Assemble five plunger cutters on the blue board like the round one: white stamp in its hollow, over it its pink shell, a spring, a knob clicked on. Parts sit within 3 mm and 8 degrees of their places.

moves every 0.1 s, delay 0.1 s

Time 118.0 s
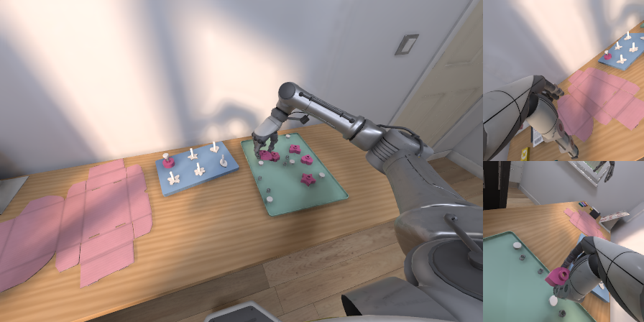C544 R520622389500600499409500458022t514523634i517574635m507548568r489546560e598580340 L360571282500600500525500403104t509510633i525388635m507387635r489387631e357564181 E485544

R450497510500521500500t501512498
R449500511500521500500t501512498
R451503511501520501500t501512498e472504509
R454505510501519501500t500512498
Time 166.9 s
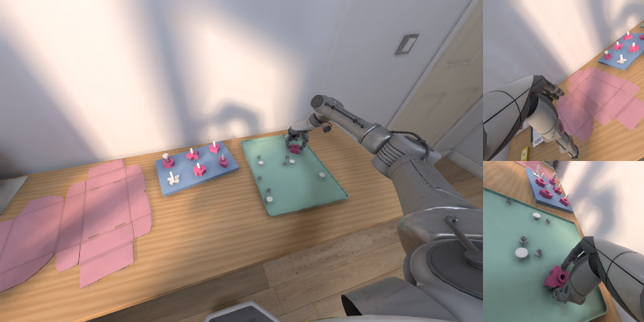C544 R568643424502600497405503532034t513514634i517582636m507547572r489544565e607580335 L360571282500600500525500403104t509510633i525388635m507387635r489387631e357564180 E485544

R501492499501523500500t500498500m500500506r500499505e523496485
R501497498501529500500m500499505
R501496499501532500500t500502500r500500502
R500496499502532500500t501503500
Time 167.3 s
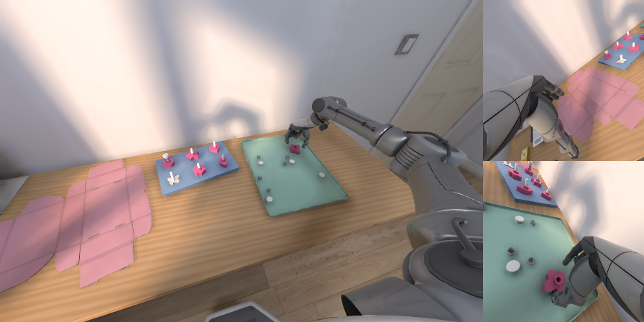C544 R568640424502600497425504566040t512511634i517589636m507547580r489543571e617578329 L360571282500600500525500403104t509510633i525388635m507387635r489387631e357564180 E485544

R499496499502532500500
R500496498502532501500
R500496499502532501500
R501496499501532500500
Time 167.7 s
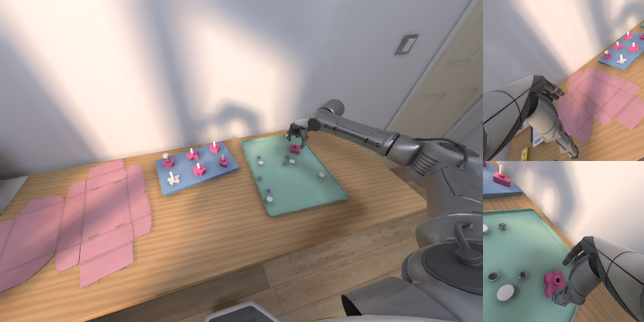C544 R568638424501600499462502593038t512513634i517589636m507547580r489543571e621580324 L360571282500600500525500403104t509510633i525388635m507387635r489387631e357564181 E485544

R500496499501532500500
R500497499501531500500
R501497500501530500500
R501497500501526500500
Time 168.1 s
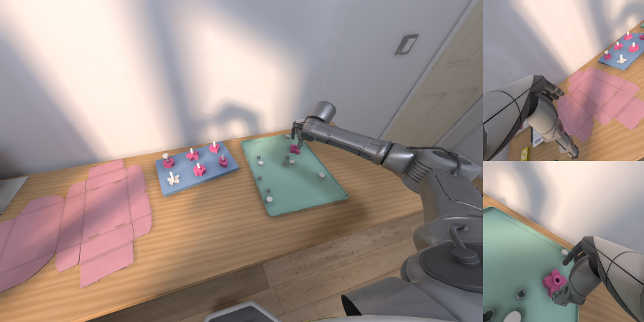C544 R568637424500600500501500600038t512513634i517589636m507547580r489543571e618586325 L360571282500600500525500403104t509510633i525388635m507387635r489387631e357564181 E485544

R502498499500520500500
R502503499500512500500
R503507499
R502506499
